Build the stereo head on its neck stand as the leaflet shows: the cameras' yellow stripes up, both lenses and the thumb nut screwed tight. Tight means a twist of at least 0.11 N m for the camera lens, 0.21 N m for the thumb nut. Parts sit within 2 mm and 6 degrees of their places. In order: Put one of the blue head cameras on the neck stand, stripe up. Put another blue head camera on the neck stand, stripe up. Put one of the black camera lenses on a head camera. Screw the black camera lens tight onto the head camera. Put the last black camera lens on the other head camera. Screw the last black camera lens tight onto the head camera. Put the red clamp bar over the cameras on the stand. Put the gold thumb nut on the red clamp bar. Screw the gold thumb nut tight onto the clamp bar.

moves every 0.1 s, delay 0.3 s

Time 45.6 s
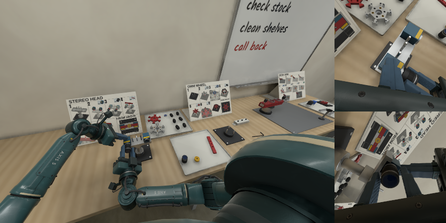C534 R449619340469500595418449474040e541615294 L447612351553573544564500423000e410588254

R500500501517500445500
R499500500517500445500e496492514
R500500500518500445500
R500501501517500445500
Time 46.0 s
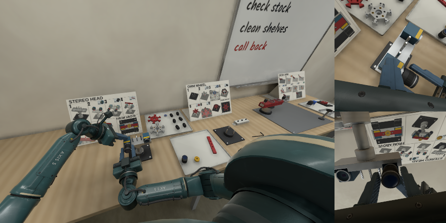C534 R449619340469500595407522470040e540613299 L447612351553573544564500423000e410588254

R500501501517501445500e495490515
R499500500517501445500
R500500500517500445500
R500500500517500445500e494488515
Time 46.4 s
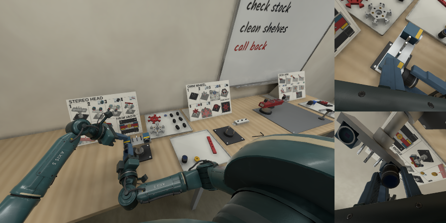C534 R449619340469501595455588485040e539610304 L447612351553573544564500423000e410588254

R500500501517500445500
R499500501517500444500
R500501500517500445500e491486514
R500500500517500445500
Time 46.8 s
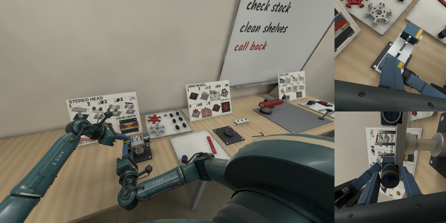C534 R449619340469500595544589514040e535603312 L447612351553573544564500423000e410588254

R500500501517500445500
R499500500517500445500
R500500500517500445500e487482513
R500500501517500445500
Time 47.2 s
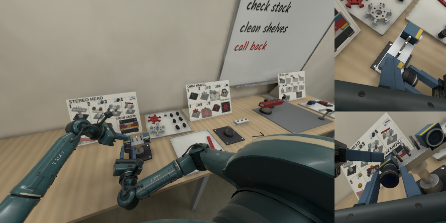C534 R450619341470500595590533528040e533599317 L447612351553573544564500423000e410588254

R499500501517500445500
R499501500517500445500
R500501500517500445500
R500500501517500445500e483478508
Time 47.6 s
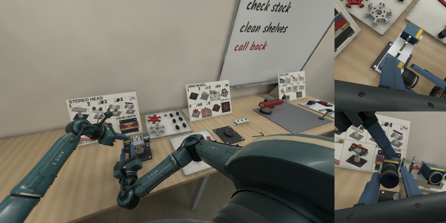C534 R450619341470500595577441525040e526590323 L447612351553573544564500423000e410588254

R499500500517500445500
R500500500516501449494
R500501500510501468500
R500500501503500488494
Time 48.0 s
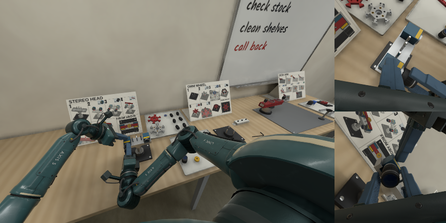C534 R450619341470500595518402506040e521584326 L447612351553573544564500423000e410588254

hold
R500500501499500501494
hold
R500500500500500500494
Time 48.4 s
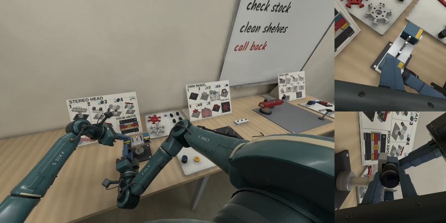C534 R450619341470500595469406490030e517578327 L447612351553573544564500423000e410588254

hold
hold
R500500500493500523500
R500500501486500546500
R500500501483500554500
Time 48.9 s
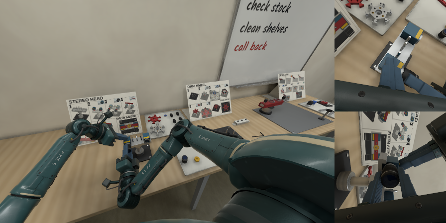C534 R450619341470500595469405490030e517578327 L447612351553573544564500423000e410588254

R500500501483500554500
R500500501483500555500
R500500500483500555500e513518492
R500500500483500555500
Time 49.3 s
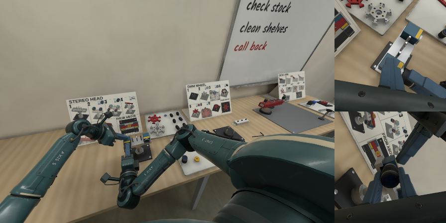C534 R450619341470501595531405510030e524587325 L447612351553573544564500423000e410588254

R500500500483500555500
R500500501483500555500
R500500501483500555500e510515488
R500500501483500555500
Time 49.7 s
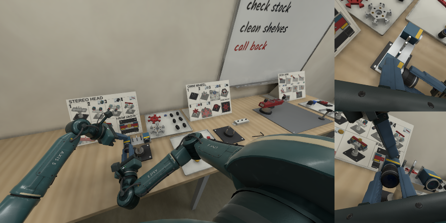C534 R450619341470501595588463529030e530594321 L447611351553572544564500423000e410588254

R500500501483501555500
R500500501483501555500e507513487
R500500501483500555500
R500500501483500555500
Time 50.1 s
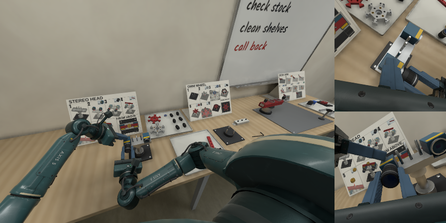C534 R449619341469501595589537528030e533599316 L447612351553573544564500423000e410588254

R500500501483500555500
R500500501483500555500e505510487
R500500501483500555500
R500500501483500555500
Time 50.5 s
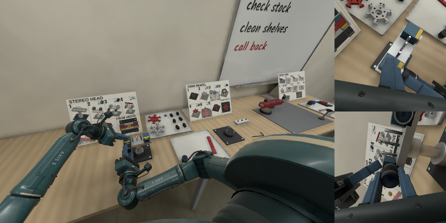C534 R449619341469501595522597507030e537607309 L447612351553572544564500423000e410588254

R500500501482500555500e503509486
R500500501482500555500
R500500501483501555500e502508487
R500500501483501555500
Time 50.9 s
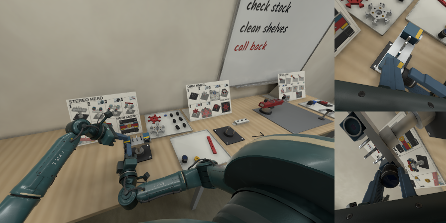C534 R449619341469500595444581481030e539611303 L447612351553572544564500423000e410588254

R500500501483500555500
R500500501483500555500e501506487
R500500501482500555500
R500500501482500555500e500505488
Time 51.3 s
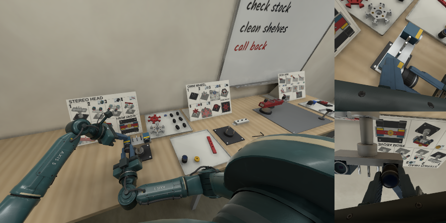C534 R449619341469500595405508469030e541614296 L447611351553572544564500423000e410588254

R500500500483500555500
R500500500483500555500
R499500501484500552515e499503490
R499500501490500533510
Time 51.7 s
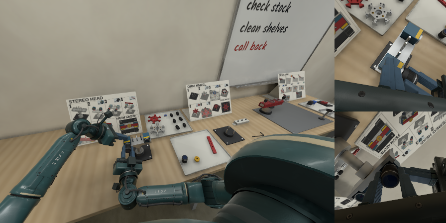C534 R449619341469501595432430478030e541617291 L447611351553572544564500423000e410588254

R500500500496500512500
R500501499
hold
hold
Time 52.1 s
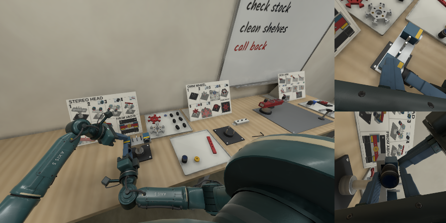C534 R449619341469500595484401495040e541618288 L447612351553573544564500423000e410588254

R499500500507500477500
R499500500514500454500
R500501501517500445500e500495514
R500501500517500445500
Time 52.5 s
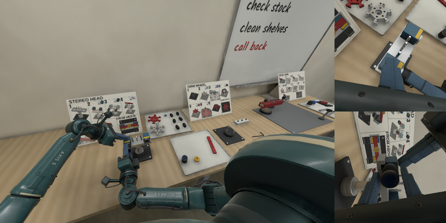C534 R449619340469500595472404491040e541618288 L447612351553573544564500423000e410588254

R500500500517500445500e499494515
R500500500517500445500
R500500501517500445500
R500500501517500445500e498493515
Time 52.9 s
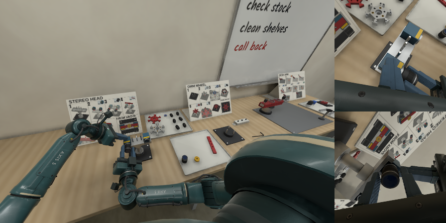C534 R449619340469501595417450474040e541616292 L447612351553573544564500423000e410588254

R500501500517500444500
R499500500518500445500
R499500501518500445500e496491515
R500501501517500445500
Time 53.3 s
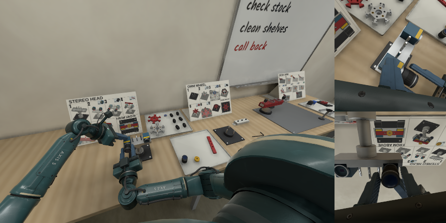C534 R449619341469501595410533471040e540613298 L447611351553573544564500423000e410588254

R500500501517501445500e495489515
R500500500517501445500
R500500500517500445500
R500501500517500445500e494488515
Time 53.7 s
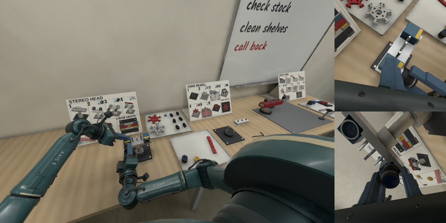C534 R449619341469500595475597492040e538609306 L447612351553573544564500423000e410588254

R500500501517500445500
R500500501517500445500
R500500500517500445500e491487514
R499500500517500445500
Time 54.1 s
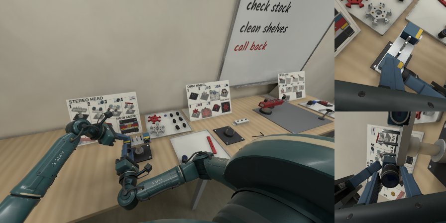C534 R449619341469500595545588514040e536605311 L447612351553573544564500423000e410588254

R499500501517500445500
R500500501517500445500e489484513
R500500500517500445500
R499500500517500445500
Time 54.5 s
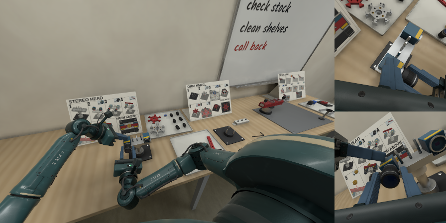C534 R449619341469501595595511530040e532598318 L447611351553573544564500423000e410588254

R499501500517500445500
R500501501517500445500e484480510
R500500500517500445500
R500500501517500445500
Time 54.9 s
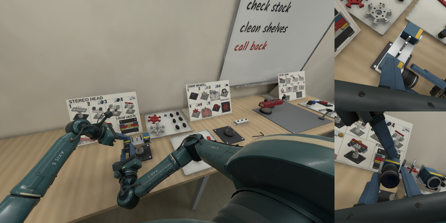C534 R450619341470500595576440524040e528592322 L447611351553573544564500423000e410588254

R500500500517500445500
R500500501516501448494
R499500500510500467500
hold
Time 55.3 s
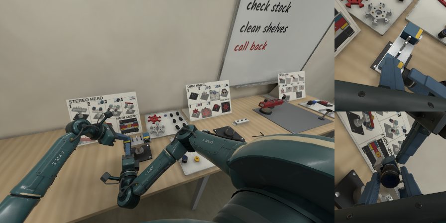C534 R450619341470500595496400499040e520582326 L447612351553573544564500423000e410588254

R500501500
hold
R500500500500500500494
hold
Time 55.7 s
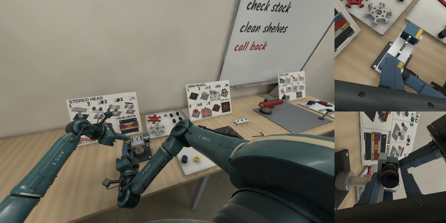C534 R450619341470500595467406490036e517579327 L447612351553573544564500423000e410588254

R500500500500500500494
hold
R500500500500500500494
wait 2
R500500500493500523500
R500500500486500546500
R500500500483500555500
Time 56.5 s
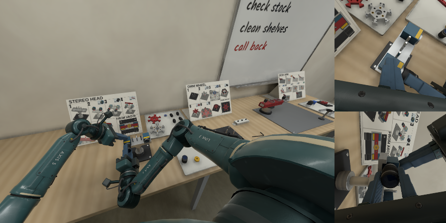C534 R450619341470500595467406490030e517579327 L447612351553573544564500423000e410588254

R500500500483500555500
R500500500483500555500e514518492
R500500500483500555500
R500500500483500555500
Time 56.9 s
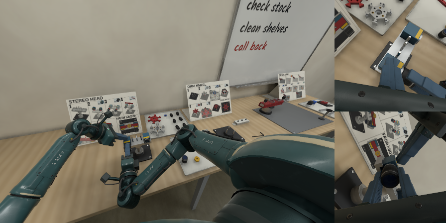C534 R450619341470501595530405510030e524587325 L447612351553573544564500423000e410588254

R500500500483500555500
R500500500483500555500
R500500500483500555500e509515489
R500500500483501555500
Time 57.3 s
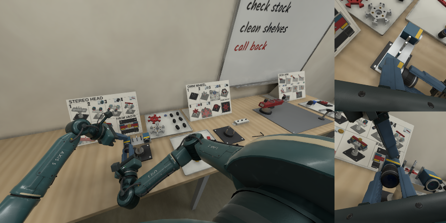C534 R450619341469501595584453527030e529593321 L447612351553573544564500423000e410588254

R500500500483501555500
R500500500483500555500e508513487
R500500501483500555500
R500500501483500555500
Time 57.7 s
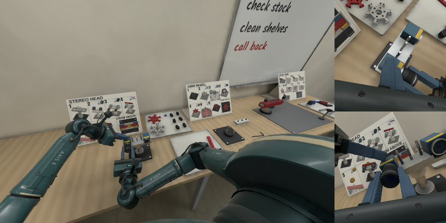C534 R449619341470501595585546527030e534602314 L447611351553573544564500423000e410588254

R500500500483500555500e506511486
R500500500482500555500
R500500500482500556500
R500500500483500556500e504509486
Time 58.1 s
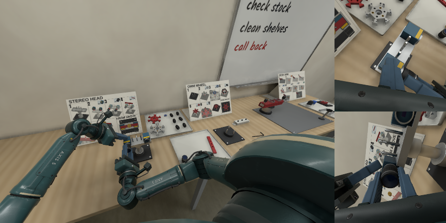C534 R449619341469500595523597507030e537607309 L447611351553573544564500423000e410588254

R500500500483500555500
R500500500482500555500
R500500500482500555500e502508486
R500500500483500555500
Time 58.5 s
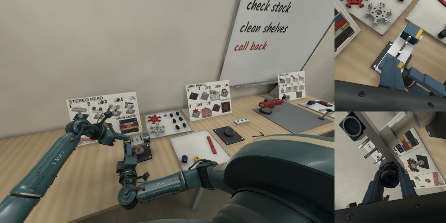C534 R449619341469500595444581482030e539611302 L447612351553573544564500423000e410588254

R500500500483500555500
R500500500482500555500e501506487
R500500500482500555500
R500500500483500555500
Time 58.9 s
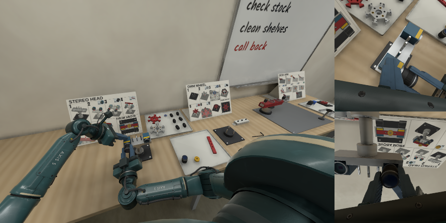C534 R449619341469500595405508469030e540615296 L447612351553573544564500423000e410588254

R500500500483500556500e500505488
R500500500483500555500
R500500500484500551515
R500500500490500533510
